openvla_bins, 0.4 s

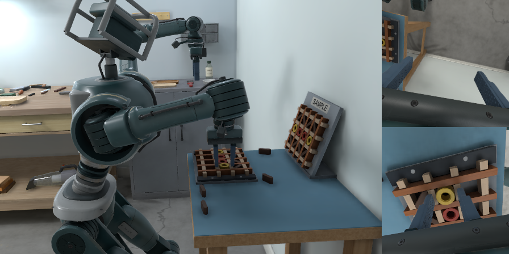R 111 118 1119, 3 96 29, -100 4 -3, 41. L 23 -219 1429, 3 96 29, -4 -29 96, 110. Base. Camera 491, -3 -96 -29

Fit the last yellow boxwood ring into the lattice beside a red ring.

127 124 127 128 128 128 41 128 128 128 128 128 128 255 128 128 128
